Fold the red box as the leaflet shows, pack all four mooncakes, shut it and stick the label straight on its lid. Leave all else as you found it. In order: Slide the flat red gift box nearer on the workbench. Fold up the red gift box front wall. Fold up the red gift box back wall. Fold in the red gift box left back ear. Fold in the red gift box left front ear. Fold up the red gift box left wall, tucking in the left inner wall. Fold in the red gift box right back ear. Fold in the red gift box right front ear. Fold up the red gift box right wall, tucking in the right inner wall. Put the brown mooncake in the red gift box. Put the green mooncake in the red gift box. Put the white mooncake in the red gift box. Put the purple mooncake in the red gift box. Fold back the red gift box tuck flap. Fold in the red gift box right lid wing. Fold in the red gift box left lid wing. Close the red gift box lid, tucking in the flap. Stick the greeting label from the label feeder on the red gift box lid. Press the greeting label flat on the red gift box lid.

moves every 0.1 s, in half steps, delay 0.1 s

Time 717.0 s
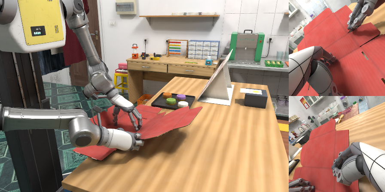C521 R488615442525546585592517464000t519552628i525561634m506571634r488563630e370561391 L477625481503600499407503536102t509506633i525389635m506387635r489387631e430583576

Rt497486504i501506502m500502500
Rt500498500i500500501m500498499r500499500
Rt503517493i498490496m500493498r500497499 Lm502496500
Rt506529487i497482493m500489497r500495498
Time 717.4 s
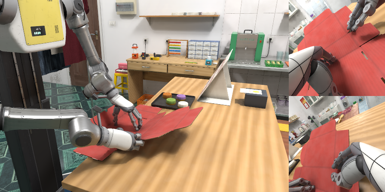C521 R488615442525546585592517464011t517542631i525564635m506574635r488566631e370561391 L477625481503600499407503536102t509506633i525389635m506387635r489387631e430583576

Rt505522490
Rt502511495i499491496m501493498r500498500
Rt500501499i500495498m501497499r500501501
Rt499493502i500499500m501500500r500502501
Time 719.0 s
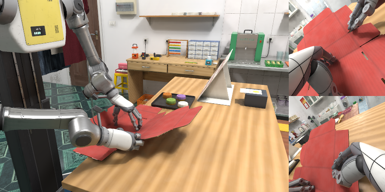C521 R488615442525546585592517464007t518545631i524563634m506573635r489565632e370561391 L477625481503600499407503536102t509506633i525389635m506387635r489387631e430583576

Rt503515494i499490496m500494498r500499499 Lm502495499
Rt506529486i498482492m500490496r500498499
Rt505523489i498486494r500497499
Rt503514493i498491496m500492497r500497499
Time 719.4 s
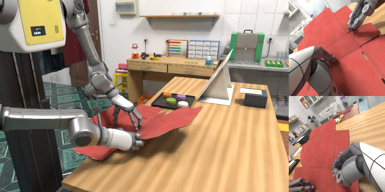C521 R488615442525546585592517464000t519552627i525560633m506571634r489564631e370560391 L477625481503600499407503536102t509506633i525389635m507388635r489387631e430583576

Rt501503498i498495498m500496499r500499500
Rt499495501i500499500m501499500r500502500
Rt498488504i501503502m501501501
Rt497486505i501506502m501502501r500502500 Li500498499
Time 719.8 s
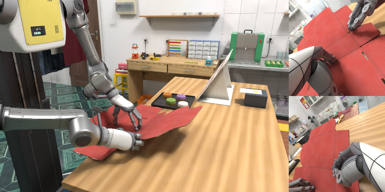C521 R488615442525546585592517464001t519550628i525561634m506572634r489564631e370561391 L477625481503600499407503536102t509506633i525389635m507387635r489387631e430583576

Rt499495502i500502500m500499500r500499500 Lm501495500
Rt503513495i498492497m500494499r500497499 Li500498499
Rt506528487i497483493m500490497r500495498 Li500497499
Rt505524488
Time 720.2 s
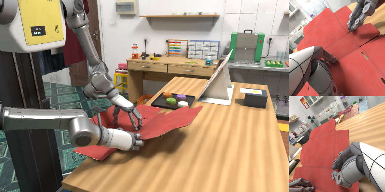C521 R488615442525546585592517464002t519549629i524560633m506572635r489564631e370561391 L477625481503600499407503536100t509506633i525391636m507387635r489387631e430583576

Rt503514493i499490496m500493497r500497499
Rt501503498i499494498m500497499r500500501
Rt499495502i500499500m501499500r500501501
Rt498487504i500503501m501502501r500503501
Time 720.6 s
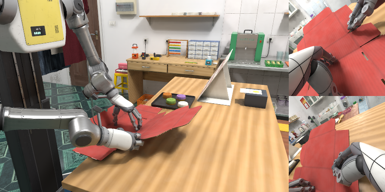C521 R488615442525546585592517464000t519552628i524561634m506570634r489562630e370561391 L477625481503600499407503536101t509506633i525390635m507388635r489387631e430583576

Rt497486505i501505502m501502501 Lm501494499
Rt499495502i500502501m500499500r500501500
Rt503514495i499492497m500494498r500497499
Rt506528487i498483493m500490497r500495498
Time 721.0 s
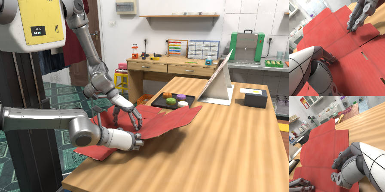C521 R488615442525546585592517464012t517541632i525564635m506573635r489565631e370561391 L477625481503600499407503536101t509505633i525389635m506387635r489387631e430583576

Rt505524488m500490496
Rt503514493i498490496m500493498r500497499
Rt501504498i498494498m500496499r500500501
Rt499496502i499499500m500499500r500501501
Rt498488504i500503501m501502501r500503501
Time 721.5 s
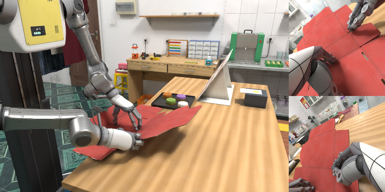C521 R488615442525546585592517464000t520553628i525561634m506570634r489561630e370560391 L477625481503600499407503536101t509506633i525389635m506388635r489387631e430583576

Rt497486504i501505502m501502501
Rt498492502i500503501m501500500r500501500 Lm502494500
Rt502511496i499493497m500495498r500497499
Rt505526488i498484493m500491496r500495498 Lm502495500
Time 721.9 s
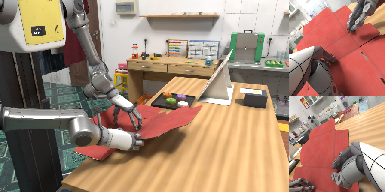C521 R488615442525546585592517464013t517540632i525565636m506573635r489565631e370560391 L477625481503600499407503536102t509506633i525389635m506387635r489387631e430583576

Rt505526487i498484493m500490496
R496498500t504517491i498489495m500492497
R485498480t500501499i499499499m500499500r500506501 L501502503
R475496458t496476505i502516502m500511501r500514502 L501500503
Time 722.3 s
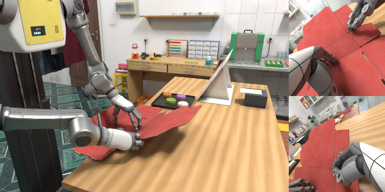C521 R488615442525546585592517464000t520553627i525560633m506569633r489561630e370560391 L477625481503600499407503536101t509506633i525389635m507388636r489387631e430583576

R472496450t493463506i502525503m501516502r500525501 Lt500501500
R474496454t494465504i500525502m501515501r500520500 Lt499503500m499497499
R476496459t497480502m500508501r500513499e529420443 L499498502t499504500m499501500
R479496463i499504499r500504500e562390438 L499498502m499504500
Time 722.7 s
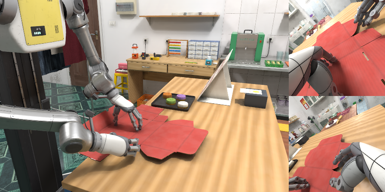C521 R483615433525545586592517464047t514521633i526584636m507584635r488584631e369550382 L477625481503600499407503536104t509507633i525389635m508382635r489387631e430583576

R485494459500500504500e577386449 L498498495500498500500m499504500
R492492455504500506500i500499500r500499500e568408469 L497498488m499503500
R495494461506500507500t500501500e555434485 L496498479500496500500
R496494463506500507500i500499500 L496498474500494500500
